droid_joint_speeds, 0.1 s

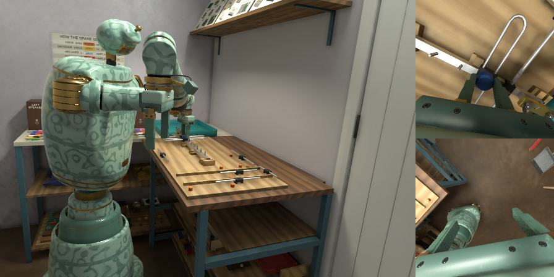R joints 98 -24 60 114 9 161 17, 412 -390 271, 0 0 -100, 0 -100 0, 110. L joints 131 114 -122 120 113 -112 -90, 298 523 76, 0 1 -100, -71 71 1, 35. Torso joints 249. Base. Camera 614 -1061 440, -11 97 -23, 99 13 6

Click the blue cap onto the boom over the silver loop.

[0.00, 0.00, 0.00, 0.00, 0.00, 0.00, 0.00, 0.00, 0.00, 0.00, 0.00, 0.00, 0.00, 0.00, 0.00, 0.55, 0.000, 0.000, 0.000, 0.00]
